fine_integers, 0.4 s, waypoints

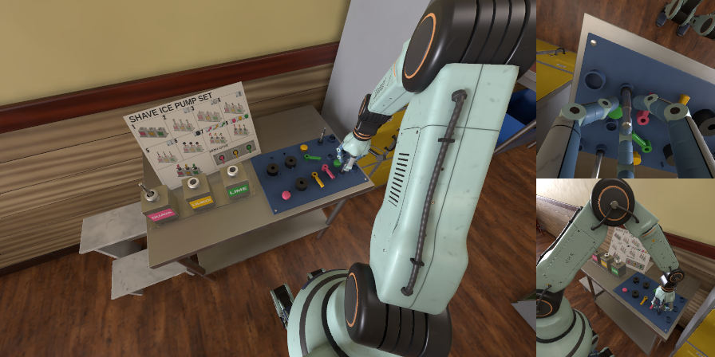R 380 -276 72, 0 0 -100, 16 99 0, 23, tips 0 -19 147, 17 10 147, -17 10 147. Base. Head -21 57. Camera 38 184 703, 51 -20 -84, -36 -93 0
38009,-27602,7246,2583,31292,-4,2267,0,-1891,14722,1701,956,14709,-1700,973,14721,0,0,0,-3707,9907

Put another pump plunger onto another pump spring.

38025,-27614,6529,2577,31274,-24,0,0,-922,14658,900,482,14647,-922,570,14622,-1,-4,0,-3705,9905
